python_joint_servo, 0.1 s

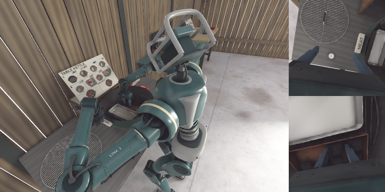R joints 85 24 -101 87 -93 77 -25, 488 -87 136, 0 0 -100, 100 -3 0, 51. L joints 96 78 -84 130 -95 87 -128, 390 304 300, 30 0 -95, -1 -100 0, 110. Torso joints 387. Base. Camera -122 529 856, 45 -65 -61, -85 -52 -7
right.servo_j([1.492, 0.423, -1.771, 1.516, -1.631, 1.336, -0.434])
right.gripper.move(0.051)
left.servo_j([1.682, 1.366, -1.474, 2.275, -1.664, 1.524, -2.241])
left.gripper.move(0.110)
torso.move(0.387)
base.move(0.000, 0.000, 0.000)

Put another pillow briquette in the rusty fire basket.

right.servo_j([1.541, 0.472, -1.747, 1.576, -1.598, 1.382, -0.440])
left.servo_j([1.682, 1.365, -1.474, 2.276, -1.664, 1.525, -2.239])
